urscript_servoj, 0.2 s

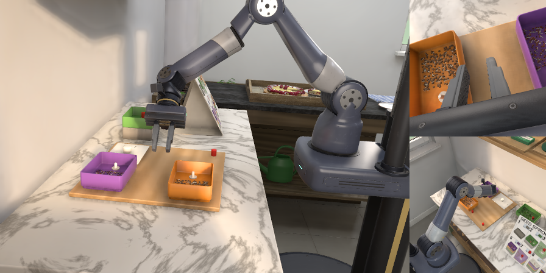R joints -5 53 73 55 63 64, 586 206 108, 0 73 -69, 100 0 -1, 26. Torso joints 470. Base. Camera 442 1132 466, 3 -95 -33, -100 -5 7
servoj([-0.0820, 0.9321, 1.2761, 0.9540, 1.0979, 1.1251])
rq_move(195)
set_torso([0.470])
set_base([0.000, 0.000, 0.0000])

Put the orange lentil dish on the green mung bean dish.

servoj([-0.1389, 0.9104, 1.3619, 1.0009, 1.0303, 1.0910])
set_base([0.000, 0.000, -0.0002])
